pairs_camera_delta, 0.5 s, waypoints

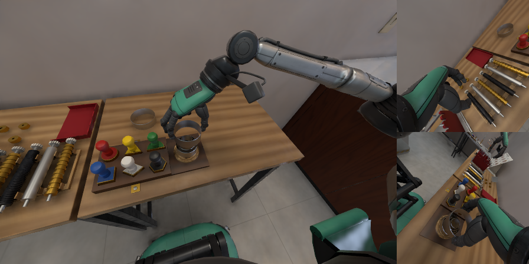R -29 -5 366, -5 63 78, -96 17 -21, 73, tips 15 4 125, 24 91 126, 6 92 125, -10 42 56, -22 42 51. L -554 20 193, -6 63 77, -9 77 -63, 42, tips 15 -18 124, 24 -76 125, 7 -75 125, -10 -41 66, -22 -39 59. Base. Camera 396, 6 -63 -77

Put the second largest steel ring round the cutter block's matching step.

R: position x=-5 y=+20 z=+17 rotation rx=-0.1 ry=-0.2 rz=+0.1 grip=-15 thumb thumb_x=+1 thumb_y=+13 thumb_z=+1 index index_x=-1 index_y=-6 index_z=+0 middle middle_x=+0 middle_y=-7 middle_z=+0 ring ring_x=+0 ring_y=+0 ring_z=+0 little little_x=+1 little_y=-1 little_z=+1 | L: position x=+0 y=+0 z=+0 rotation rx=-0.1 ry=+0.4 rz=+0.0 grip=-1 thumb thumb_x=+0 thumb_y=-1 thumb_z=+0 index index_x=+0 index_y=+0 index_z=+0 middle middle_x=+0 middle_y=+0 middle_z=+0 ring ring_x=+0 ring_y=+0 ring_z=+0 little little_x=+0 little_y=+0 little_z=+0 | base forward=+0 left=+0 turn_left=+0.0
